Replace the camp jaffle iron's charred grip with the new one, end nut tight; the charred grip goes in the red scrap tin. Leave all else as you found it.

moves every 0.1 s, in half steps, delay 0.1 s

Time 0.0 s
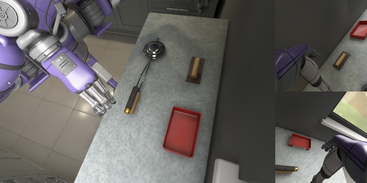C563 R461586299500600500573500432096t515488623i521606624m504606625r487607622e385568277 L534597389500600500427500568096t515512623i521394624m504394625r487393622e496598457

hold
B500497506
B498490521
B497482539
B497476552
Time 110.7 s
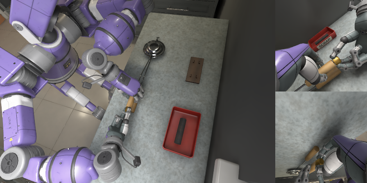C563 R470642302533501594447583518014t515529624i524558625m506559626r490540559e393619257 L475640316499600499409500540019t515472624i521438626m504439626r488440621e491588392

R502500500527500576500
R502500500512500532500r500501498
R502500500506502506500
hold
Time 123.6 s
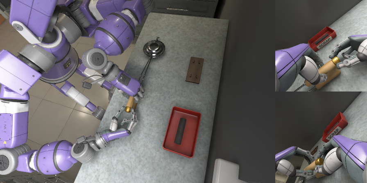C563 R470642303532500595594516469020t515529624i524563626m506564625r490541566e358641260 L475640316499600499409500540019t515472624i521438625m504439625r487440621e491588392

Rt500499500i500498500m500495500
R498500500502500508500i500499499m500495500
R498500502508500520500m500495500
R500498502517498548500t500502499i500496499m500499499
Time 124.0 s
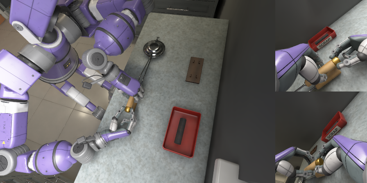C563 R470642303532500595593521469018t515528625i524562626m506559626r490541566e358640260 L475640316499600499409500540019t515472624i521439625m504439625r487440621e491588392

R500498502525498574500t501509498i499493499m500497498r500500499
R500498498529500592500t502515496i499491498m500494496r500500497e534418474
R500500498533502602500t503519495i498491497m500490495
R502500498535502606500t502513497i499494498m500493497r500500497
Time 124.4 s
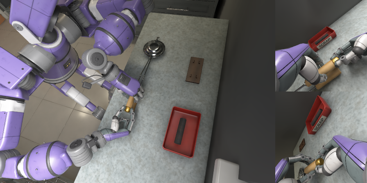C563 R470642303531499595567571479015t514529624i524559626m506560626r490541564e362626255 L475640316499600499409500540019t515473624i521439625m504439625r487440621e491588392

R502500498535500608500t503514497i498493498m499492497r500500497e580464497
R502500498535500608500t504516495m499492496
R502498500535500608500t504518494i498492497m499492496r500500497
R500500500535500606500r500501497
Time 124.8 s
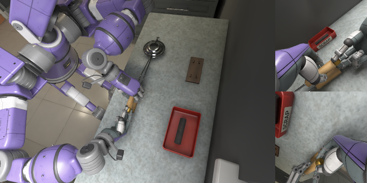C563 R470642303533500595495600502015t514529624i524559626m506559625r490541561e378618254 L475640316499600499409500540019t515472624i521439625m504439625r487440621e491587392

R502500500537500606500t504518495m499491496e596492525
R502500500537500606500r500501497
R502500500537500606500
R502500500529500578500
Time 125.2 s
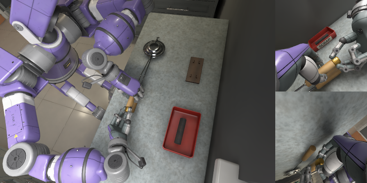C563 R470641303533501595427564524014t514530624i524559626m506559626r490542557e397616259 L475640316499600499409500540019t515472624i521438625m504439625r487440621e491588392

R502502500514500536500t504517495i498491497r500501499
hold
hold
Rt504515495
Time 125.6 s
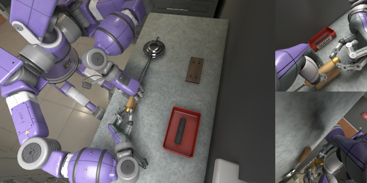C563 R470641303532501595413540529014t514530624i523560626m505559626r490543556e405618263 L475640316499600499409500540019t515472624i521438625m504439625r487440621e491588392

Rt502507498i500495498m500496498
R502502500500500498500t500499500i501500500m500501500
R502502500498500492500i500501500
R500502500494500480500t500499500i499502500m500502500
R500500500485500452500t500498500i499502500m500502500e464484480
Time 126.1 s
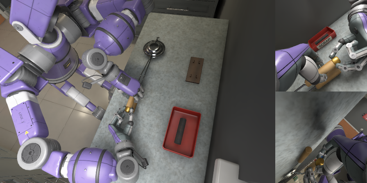C563 R470642303532500595415544528018t514528624i524561626m505561626r490543556e405618263 L475640316499600499409500540019t515472624i521438625m504439625r487440621e491588392

R500500500475500426500t500497500i500504500m500503500
R500498500469500410500t501495500i500507500m500508500r500498504
R500500498469500408500t501498500m501506500r500499505
R500500498469500408500r500499505
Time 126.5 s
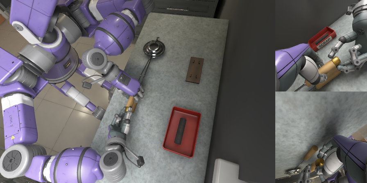C563 R470641303532500595451586516027t514524624i523567626m505566626r490542558e394616257 L475640316499600499409500540019t515472624i521438625m504439625r487440621e491588392

R498500500469502408500i500501500r500499506e412504481
R498500500471500408500r500499505
R500500500471500410500
R500500500469500408500
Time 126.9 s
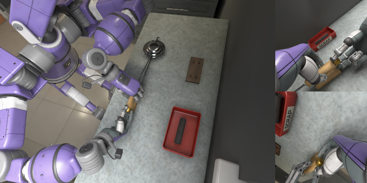C563 R470642303531500595517598495029t515525624i523569626m506568626r490540565e377617254 L475640316499600499409500540019t515472624i521438625m504439625r487440621e491588392

R500500500471500410500r500500501
R500500500471500408500
R500500498471502410500e452544513
R500500498471502410500
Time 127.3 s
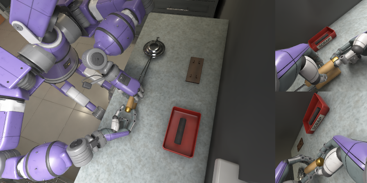C563 R470641303531500595574563476029t515525624i523569626m506568626r490540566e363625254 L475640316499600499409500540019t515472624i521438625m504439625r487440621e491588392

R500502500473500416500
R500504500483500444500
R502502498496502478500
hold
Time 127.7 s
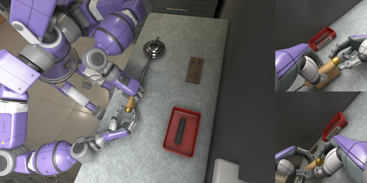C563 R470641303532500595594516469029t515525624i523569626m506568626r490540566e358639259 L475640316499600499409500540019t515472624i521438625m504439625r487440621e491588392

R500500500
Rt500502500i500496499m500497499
Rt500505500i500494499m500494499 Lt499485496i500508498
Ri500494500m500494500
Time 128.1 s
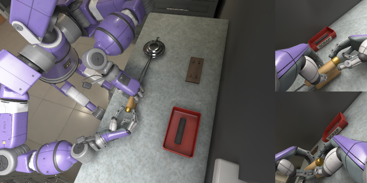C563 R470641303532500595594516469026t515526624i523567625m506567625r490540566e358640260 L475640316499600499409500540019t515472624i521438625m504439625r487440621e491588392

R500500500500500502500t500504500m500495500
Rt500504500i500496500m500495500
Rt500501500i501500500m500495500
R500500500500500502500t500499500m500498500
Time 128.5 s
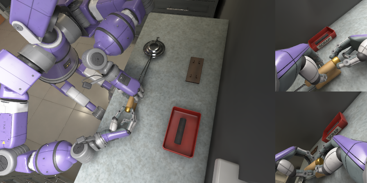C563 R470641303532500595593517468017t515530625i524562626m506561625r490540566e357640260 L475640316499600499409500540019t515472624i521438626m504439625r487440621e491588392

R500500500502500508500t501506499i499496499m500498499r500500499
R500500502506498518500t501512496i499493498m500496497r500500497
R500500502516498544500t501509498i499495499m500497498
R500498502525500572500t501509497m500496498r500500497
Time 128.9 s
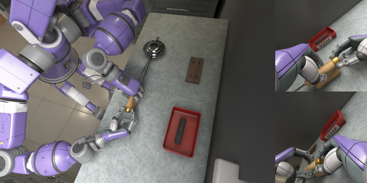C563 R470642303531499595591528470015t515531624i524562625m506560625r490540564e358637259 L475640316499600499409500540019t515472624i521438626m504439625r487440621e491588392

R500498500529500590500t502510497i499495498m499495498r500500497
R500500498531500600500t503511497i499494498e550438483
R502500498533500604500t503512497m499494498r500500497
R502500498535502608500t503514496i499493498m500494497r500501497e574458495
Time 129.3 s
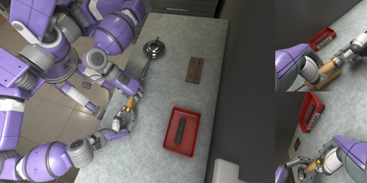C563 R470641303531499595553583483014t514531624i524561625m506560625r490540561e365622254 L475640316499600499409500540019t514472624i521438626m504439625r487440621e491588392

R502500498535502608500t503516495m500494497
R502500498535500608500t503517495r500501497
R502500498537500608500
R502500500537500608500t505517495m500493497r500501498
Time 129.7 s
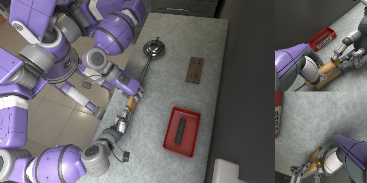C563 R470641303533500595477597508014t513531624i524560625m506559624r490542557e382616254 L475640316499600499408500540019t514472624i521438626m504439625r487440621e491588392

R502502500537500606500e594502533
R500502500537500608500
R502502498529500582500
R502502498516500542500
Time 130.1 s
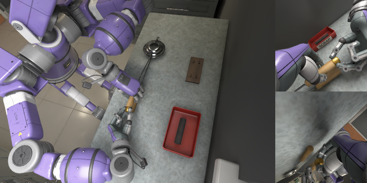C563 R470641303532501595418551527014t514531624i524560625m506559624r490542556e401616260 L475640316499600499409500540019t514472624i521438626m504439625r487440621e491587392

hold
R500504500
Ri498492497r500501500
R500500498500500500500
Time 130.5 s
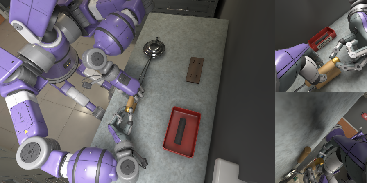C563 R470641303532501595413541529014t514531624i524561625m506559625r490542556e405617263 L475640316499600499409500540019t514472624i521438626m504439625r487440621e491588392

hold
hold
hold
R502504500t504515496i499492498m499495498
R502506500504502496500t502507498i499497499m500498499
